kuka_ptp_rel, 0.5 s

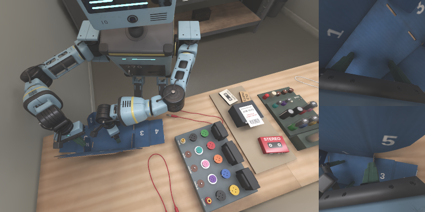R joints 109 51 -75 101 85 -83 22, 561 -246 98, 22 19 -96, 45 -89 -8, 0. L joints 114 -7 -95 74 85 -80 30, 475 -135 16, 6 -8 -99, -79 -61 0, 100. Torso joints 400. Base. Camera 744 155 795, -50 -6 -86, -6 100 -3

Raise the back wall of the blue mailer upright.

R: PTP_REL {A1 -0.80, A2 5.11, A3 -2.06, A4 8.72, A5 -1.37, A6 3.51, A7 -5.88}
R: GRIP(0.3)
L: PTP_REL {A1 0.51, A2 0.27, A3 0.32, A4 0.53, A5 0.22, A6 -0.37, A7 0.19}
L: GRIP(99.7)
SET_torso({t1 -1.3})
